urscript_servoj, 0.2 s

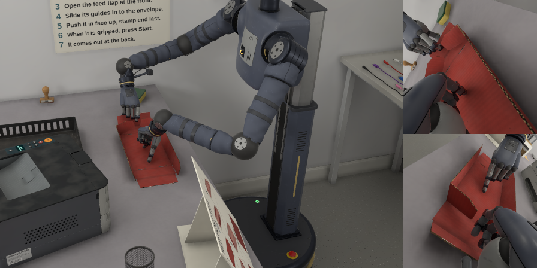R joints 34 42 -42 80 88 -74 -74, 502 -232 25, 0 0 -100, 1 100 0, 21, tips 16 22 107, 17 71 108, 6 44 74, -10 40 66, -22 39 60. L joints 34 22 -54 90 56 -59 -53, 501 11 13, 28 1 -96, 3 100 2, 59, tips 11 2 125, 11 -98 125, 6 -45 64, -10 -43 57, -22 -41 52. Torso joints 709. Base. Camera 894 1785 1176, -28 -81 -51, -95 31 3
servoj([0.6011, 0.7392, -0.7362, 1.3962, 1.5346, -1.2877, -1.2850]) # right
rq_move(200) # right
set_thumb([0.016, 0.022, 0.107]) # right
set_index([0.017, 0.071, 0.108]) # right
set_middle([0.006, 0.044, 0.074]) # right
set_ring([-0.010, 0.040, 0.066]) # right
set_little([-0.022, 0.039, 0.060]) # right
servoj([0.5848, 0.3927, -0.9355, 1.5760, 0.9780, -1.0249, -0.9242]) # left
rq_move(99) # left
set_thumb([0.011, 0.002, 0.125]) # left
set_index([0.011, -0.098, 0.125]) # left
set_middle([0.006, -0.045, 0.064]) # left
set_ring([-0.010, -0.043, 0.057]) # left
set_little([-0.022, -0.041, 0.052]) # left
set_torso([0.709])
set_base([0.000, 0.000, 0.0000])

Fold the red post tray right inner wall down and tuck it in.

servoj([0.6114, 0.7265, -0.7410, 1.3876, 1.5298, -1.2915, -1.2778]) # right
rq_move(210) # right
set_thumb([0.016, 0.024, 0.107]) # right
set_index([0.017, 0.066, 0.108]) # right
set_little([-0.021, 0.039, 0.060]) # right
servoj([0.5869, 0.3771, -0.9532, 1.5292, 0.9632, -1.0318, -0.9294]) # left
rq_move(103) # left
set_thumb([0.015, 0.002, 0.125]) # left
set_index([0.015, -0.096, 0.126]) # left
set_middle([0.006, -0.044, 0.066]) # left
set_ring([-0.010, -0.042, 0.060]) # left
set_little([-0.021, -0.041, 0.053]) # left
set_torso([0.708])
set_base([0.000, 0.000, 0.0006])
